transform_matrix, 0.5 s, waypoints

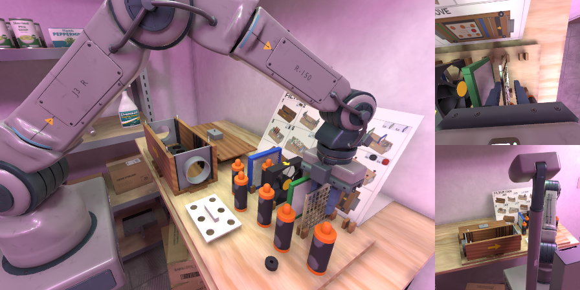R 597 -271 89, 0 1 -100, -4 -100 -1, 28. Base. Camera 210 -458 416, 46 78 -42, 85 -53 -4
matrix: 0.999 -0.039 -0.005 0.597 -0.039 -0.999 0.005 -0.271 -0.005 -0.005 -1.000 0.089; gripper: 0.028
base: 0.000 0.000 0.000

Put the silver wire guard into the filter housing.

matrix: 1.000 -0.031 -0.004 0.597 -0.031 -1.000 0.005 -0.271 -0.004 -0.005 -1.000 0.085; gripper: 0.000
